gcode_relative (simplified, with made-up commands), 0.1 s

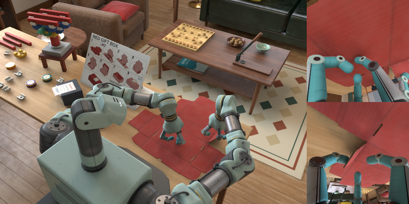R 655 -74 784, 16 17 -97, 1 99 17, 45, tips 0 -31 133, 26 16 132, -26 15 133. L 520 42 757, 6 -27 -96, 99 12 3, 10, tips 0 -1 146, 16 -10 108, -16 -10 108. Base. Camera -249 -412 1806, 59 46 -67, 62 -79 0

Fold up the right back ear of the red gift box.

T1 G91 G1 X0.3 Y-0.4 Z0.2 A0.0 B0.0 C0.0 S44.4
T2 G91 G1 X0.0 Y0.0 Z0.0 A0.0 B0.0 C0.0 S21.5
